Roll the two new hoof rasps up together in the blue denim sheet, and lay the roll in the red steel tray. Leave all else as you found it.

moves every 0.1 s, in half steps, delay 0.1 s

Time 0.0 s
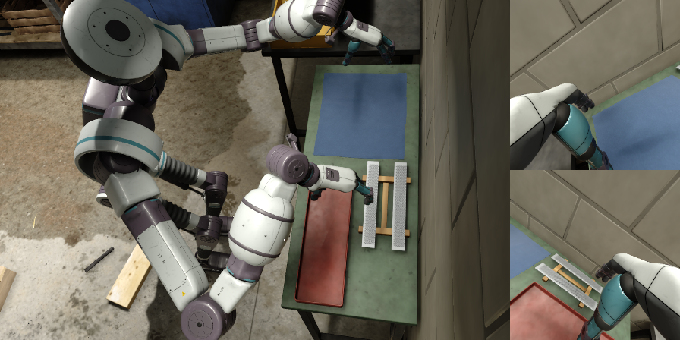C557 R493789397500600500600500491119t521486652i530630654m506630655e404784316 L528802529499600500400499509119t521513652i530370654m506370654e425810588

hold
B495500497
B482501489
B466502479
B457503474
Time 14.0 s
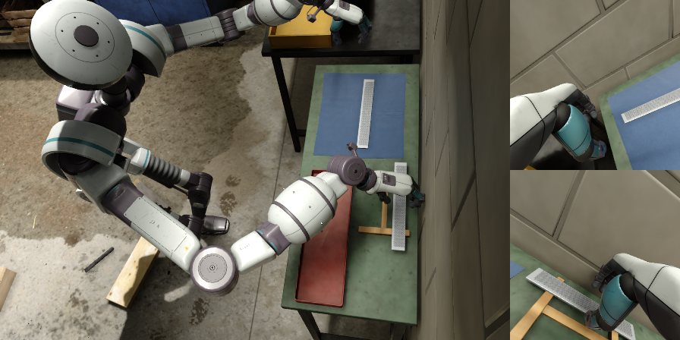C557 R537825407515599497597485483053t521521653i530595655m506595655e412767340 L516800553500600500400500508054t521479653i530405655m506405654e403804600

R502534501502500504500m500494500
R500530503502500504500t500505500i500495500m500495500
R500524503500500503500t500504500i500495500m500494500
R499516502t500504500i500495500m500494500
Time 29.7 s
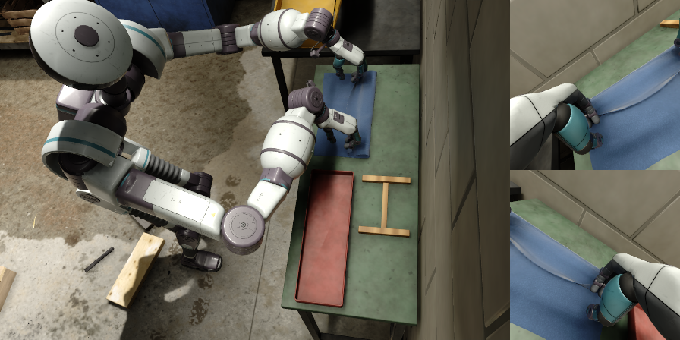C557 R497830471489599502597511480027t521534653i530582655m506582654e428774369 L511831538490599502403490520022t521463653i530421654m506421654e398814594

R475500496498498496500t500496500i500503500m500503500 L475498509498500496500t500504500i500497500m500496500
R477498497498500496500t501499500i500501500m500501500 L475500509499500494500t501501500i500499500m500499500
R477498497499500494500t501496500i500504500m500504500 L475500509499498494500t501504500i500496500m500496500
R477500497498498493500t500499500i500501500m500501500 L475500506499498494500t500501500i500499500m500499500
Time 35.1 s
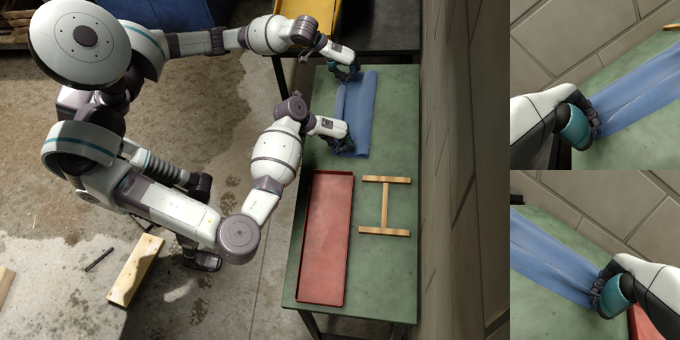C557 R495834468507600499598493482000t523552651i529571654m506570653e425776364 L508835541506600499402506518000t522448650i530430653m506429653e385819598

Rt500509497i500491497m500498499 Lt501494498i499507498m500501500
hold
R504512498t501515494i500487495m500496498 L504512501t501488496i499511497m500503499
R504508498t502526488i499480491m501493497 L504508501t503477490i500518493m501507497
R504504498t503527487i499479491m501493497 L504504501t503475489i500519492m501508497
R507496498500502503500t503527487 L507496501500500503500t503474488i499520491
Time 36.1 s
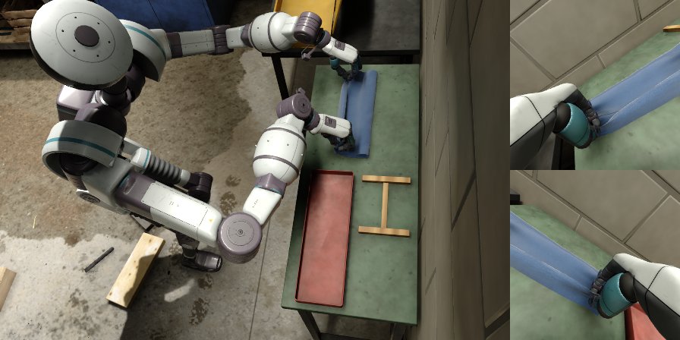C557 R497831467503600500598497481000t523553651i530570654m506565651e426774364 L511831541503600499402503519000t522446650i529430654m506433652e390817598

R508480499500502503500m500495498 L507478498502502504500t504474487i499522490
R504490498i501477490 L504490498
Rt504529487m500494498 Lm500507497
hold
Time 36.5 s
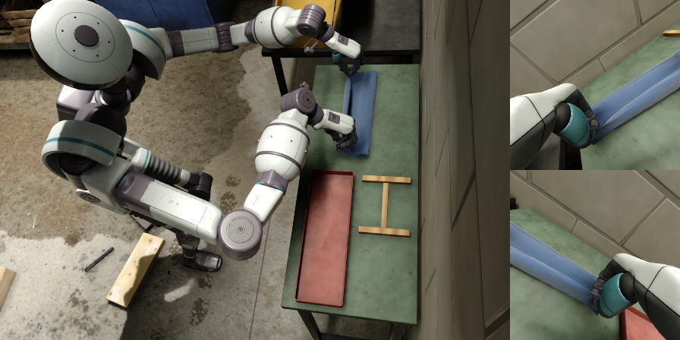C557 R498826467501600500598499479000t522553651i528571654m506565651e427771365 L512826540500600500402500520000t520446650i525430654m506434652e395814597

Rt503529486m501494497
Ri499476490m501494497
R504498498t503529486 L506496499
R518488496498500496500 L518486496498500496500
R533478493497500490500 L535478492497500490500
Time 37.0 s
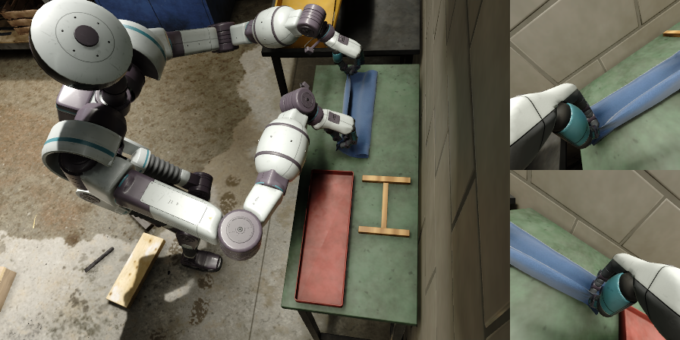C557 R499826467501600500598499479000t524553651i532570655m506565652e427771365 L513825540500600500402500520000t520446650i525430654m505434652e395814597

R551476490497500488500 L553476488497500488500
R564484487498500486500 L565482485498500486500
R566502484497500488500 L568502485498500486500
R560522486497500488500 L564522487499500489500
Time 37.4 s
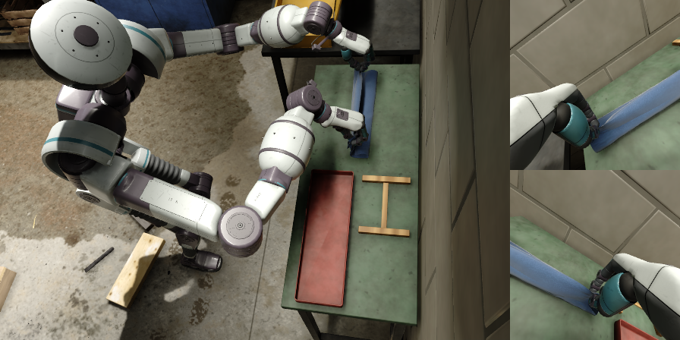C557 R509821465509600498597491479000t524553651i533570655m506565652e428768366 L524821538508600498402508520000t520447650i525430654m505434652e401814592

R546532490497500488500 L551534490499500489500t506473487
R532532492499498489500t502528487 L536536493499500489500
R519524495499498492500t501518493i496484494m500497499 L521530496497500490500
R511516496499500494500t499501499i497495498m500503501 L512520497499500492500t506474488i504522491
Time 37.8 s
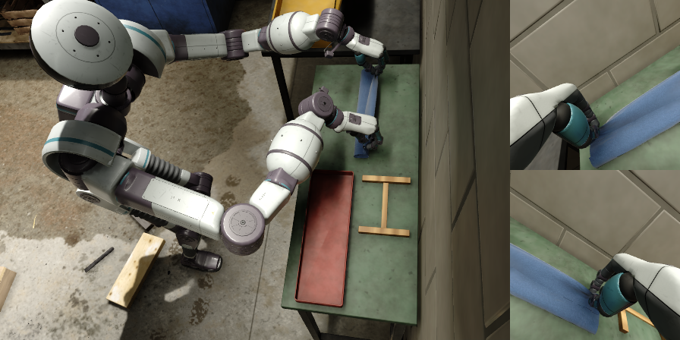C557 R520827463516599496596483480000t524553651i533570655m506565652e429770368 L535827535515599497403516520000t520447650i525430654m505434652e405817586

R507508498499500494500t498491501i498502499m500508502 L510512497499500494500t504484494i504516494m501503499
R511506496499500494500t499492502i499500500m500506502 L510508497499500494500t501500500i502504499m501497501
R518506496498500493500t499489502i499504500m500507501 L514504498498500493500t499512502i500495500m500492502
R524508496499500492500t499492501i500503500m500503500 L518506496499500492500t499511503i500497500m500494502
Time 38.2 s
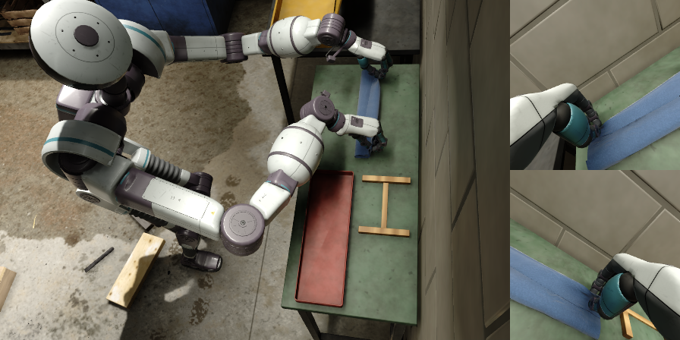C557 R523829462520598495596479480004t522547652i530571654m506571654e428771369 L538829535520598496404521520000t522446651i530431654m506433653e404819585

R525514494t500492500i500504500m500503500 L524512496498498493500t500512503i500493501m500494502
R526520493498500496500t500495500i500502500 L528518494498500496500t500505501m500497500
R533514493500500497500t500495500i500502500m500502500 L532514492500500497500t500503500m500497500
R537506491t500495500i500502500m500503500 L536506493m500499500
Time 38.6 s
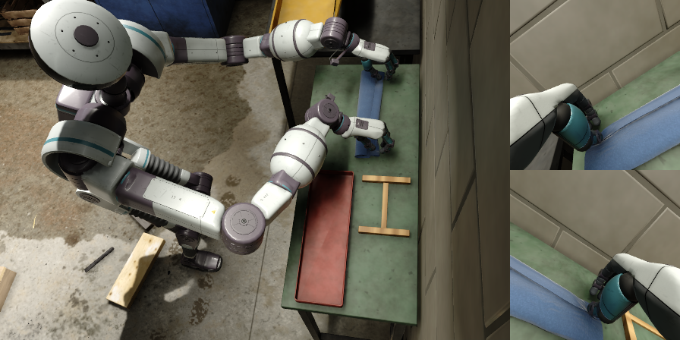C557 R528831461524597494595475480016t521539653i530575654m506575654e429772370 L543832534524597494405525520014t521459654i530425655m506425655e405820582

R537498491m500502500 L537502491t500502500i500498500m500498500
R537500491t501498500i500502500m500502500e504504514 L539500493
R539500493t501500500 L539500493t500502500i500498500m500498500
R537500491t501501500i500502500m500502500 L539500493
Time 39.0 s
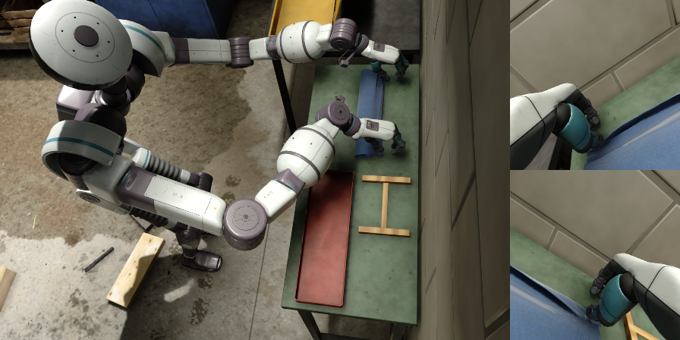C557 R536832459524597495595475480023t521534653i530577654m506577654e430772373 L551833532525597494405525520018t521461653i530423655m506423654e411819577

R539498490500500497500t500502500 L540500491t500502500i500498500m500498500
R533492493t499500500i500504500m500504500 L535494492
R521472496500500500500 L525476494t500503500i500497500m500497500
R508454499t500499500i500503500m500503500 L512460497500500500500t500502500i500499500m500498500
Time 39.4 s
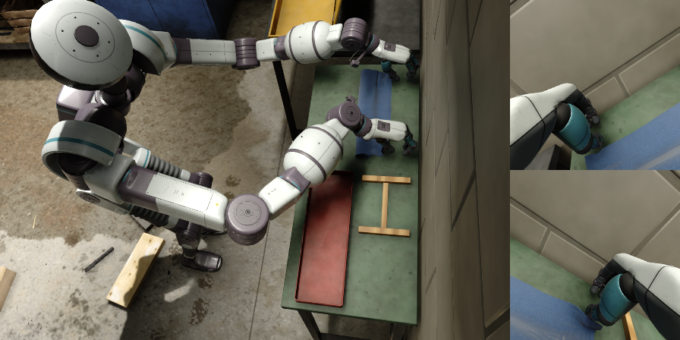C557 R544831457525597495595474480025t522534653i530580654m506580654e432771376 L560832530525597494405525520022t521463653i530421655m506421654e417816572

R499446502502500501500t500497500i500503500m500503500 L503448500502500501500t500505500i500496500m500496500
R491452505t500498500 L493450499500500503500t500501500i500499500m500499500
R481466511501500506500t500496500i500504500m500504500 L481462498501500506500t501504500i500496500m500496500
R471480518501500511500t500498500i500502500m500502500 L468478495501500508500t501501500i500499500m500499500
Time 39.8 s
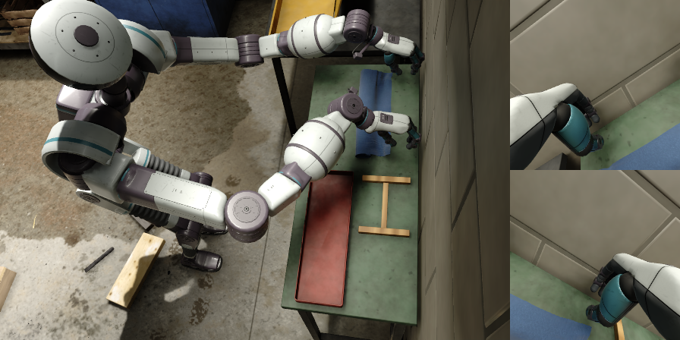C557 R545821458524597495595475480031t521532653i530584654m506584654e433766376 L561822530524597495405524520029t521467653i530418655m506418655e421812572

R460492527503500512500t500495500i500505500m500504500 L454490494503500512500t500505500i500495500m500496500
R452500531503500512500t500498500i500502500m500502500 L442498492503500512500t500501500i500499500m500499500
R447504532502500514500t500495500i500504500m500504500 L435502492503500512500t500504500i500496500m500496500
R450506531502500514500t500498500i500501500m500502500 L437506493503500515500t500501500i500499500m500499500
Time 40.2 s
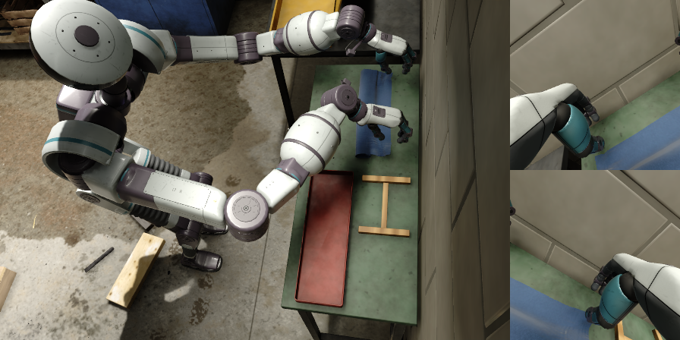C557 R536819463516599497597484480039t521528653i530588654m506588654e433764376 L551819529517599497404517520035t521470653i530414655m506414655e419812575

R456510526503500512500t501495500i500504500m500505500 L445508495502500514500t500504500i500496500m500496500
R465514518501500511500t501498500i500502500m500502500 L457512496501500511500t500501500i500499500m500499500
R477514510501500508500t500495500i500505500m500504500 L470514496501502511500t500504500i500496500m500496500
R482514506502500507500t500498500i500502500m500501500 L478516498501500508500t500501500i500499500m500499500
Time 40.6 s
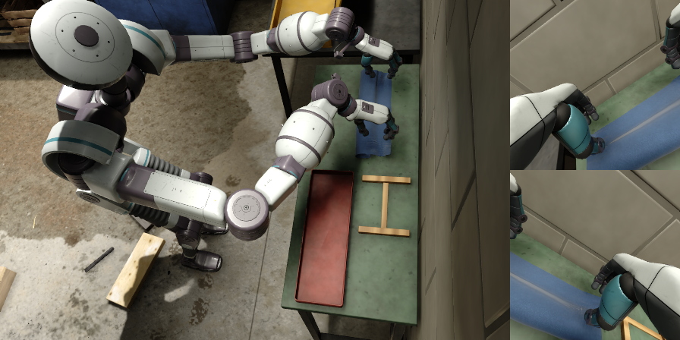C557 R526821468507600498598492479047t521524653i530591654m506592654e433765376 L539821528508600499402508520041t521472653i530411655m506411655e415814579

R486518504502500507500t500495500i500504500m500504500 L484518500502500507500t500505500i500496500m500496500
R488518503502500507500t500498500i500501500m500502500e498516503 L486520502502500507500t500502500i500499500m500499500
R488518503501500506500t500496500i500504500m500505500 L488518503499500507500t500504500i500496500m500496500
R489518501501500506500t500493500i500507500m500507500 L489516501501500506500t500506500i500494500m500494500
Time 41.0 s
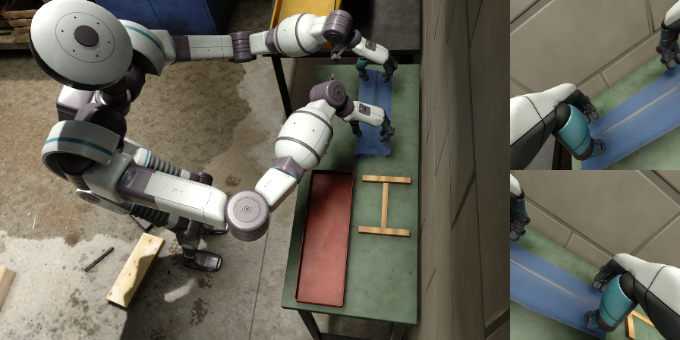C557 R522824470502600500598498479054t521520653i530595655m506596654e433767377 L534825528503600500402503520048t521476653i530408655m506408655e413814580

Rt500494500 L493510502t500510500i500491500m500490500
Li500492500
R500498500 L500500500
Li500498500
